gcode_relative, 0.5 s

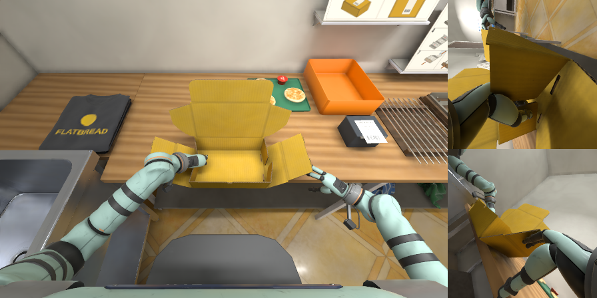R 354 -280 868, 46 56 -69, 44 53 72, 81, tips 13 -10 103, 18 89 104, 4 89 106. L 450 93 851, 65 8 -75, -13 99 0, 0, tips 14 -33 104, 19 -43 106, 5 -42 105. Base. Head 0 52. Camera 97 -1 1426, 57 0 -82, 0 -100 0

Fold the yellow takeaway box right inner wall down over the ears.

T1 G91 G1 X19.4 Y19.5 Z53.6 A-1.1 B0.8 C19.1 S80.4
T2 G91 G1 X3.9 Y-1.4 Z-9.5 A0.4 B-1.3 C-0.9 S0.0
T2 M100 (thumb) 0.9 0.2 0.1
T2 M100 (index) -0.1 1.3 -0.5
